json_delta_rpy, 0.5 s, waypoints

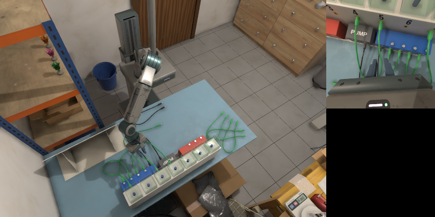R 622 -317 137, 38 11 -92, 29 -96 0, 20. Base. Camera 1020 -444 1266, -45 29 -84, 52 85 2

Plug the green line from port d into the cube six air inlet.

{"arm": {"position": {"x": -102.9, "y": 145.7, "z": -2.5}, "rotation": {"roll": 0.0, "pitch": 0.2, "yaw": 32.5}}}
